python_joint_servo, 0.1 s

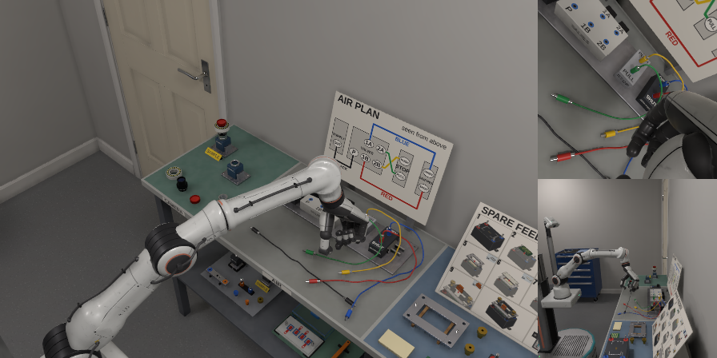R joints 21 46 41 -32 90 -51, 730 -282 143, -38 -21 -90, 92 -4 -38, 13, tips 24 42 155, 25 91 156, 9 62 105, -14 57 94, -30 55 85. Torso joints 430. Base. Camera -125 -820 1307, 55 50 -66, 67 -75 -1
arm.servo_j([0.361, 0.798, 0.722, -0.555, 1.565, -0.887])
arm.gripper.move(0.013)
arm.move_thumb(0.024, 0.042, 0.155)
arm.move_index(0.025, 0.091, 0.156)
arm.move_middle(0.009, 0.062, 0.105)
arm.move_ring(-0.014, 0.057, 0.094)
arm.move_little(-0.030, 0.055, 0.085)
torso.move(0.430)
base.move(0.000, 0.000, 0.000)

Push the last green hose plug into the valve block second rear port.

arm.servo_j([0.393, 0.818, 0.742, -0.386, 1.583, -0.940])
arm.move_index(0.024, 0.092, 0.156)
